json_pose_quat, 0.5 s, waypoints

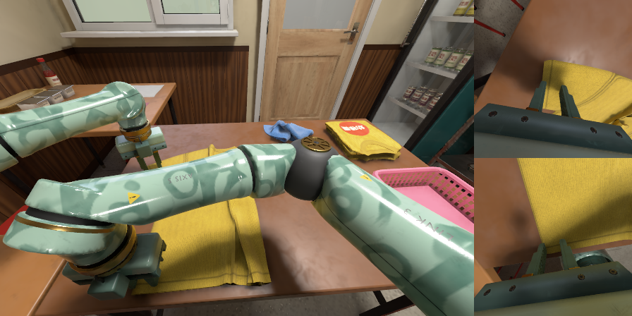R 382 150 20, 0 0 -100, -1 -100 0, 27. L 677 207 23, 1 0 -100, 40 -92 0, 27. Base. Head -6 40. Camera 264 -8 392, 76 -8 -64, -10 -99 0
{"right": {"position": [0.382, 0.150, 0.020], "rotation": [0.001, -1.000, 0.004, 0.001], "gripper": 0.027}, "left": {"position": [0.677, 0.207, 0.023], "rotation": [0.000, -0.979, -0.206, -0.006], "gripper": 0.027}, "base": [0.000, 0.000, 0.000], "head": [-0.100, 0.699]}

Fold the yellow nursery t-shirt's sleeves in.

{"right": {"position": [0.383, 0.150, 0.016]}, "left": {"position": [0.678, 0.207, 0.020]}, "head": [-0.101, 0.699]}
